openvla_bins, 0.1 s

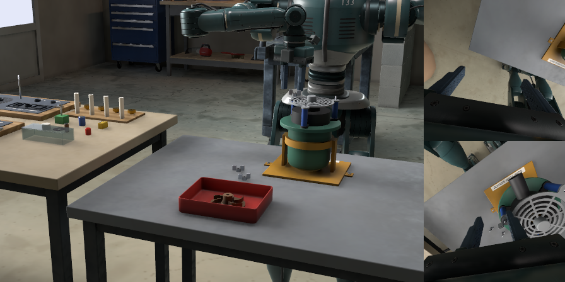R 240 -164 1784, -1 96 29, 76 20 -62, 45. L 684 -209 1678, 0 96 29, -97 -7 23, 110. Base. Camera 599, 0 -96 -29

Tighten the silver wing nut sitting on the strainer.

124 130 122 128 117 125 106 128 128 128 128 128 128 255 128 128 128
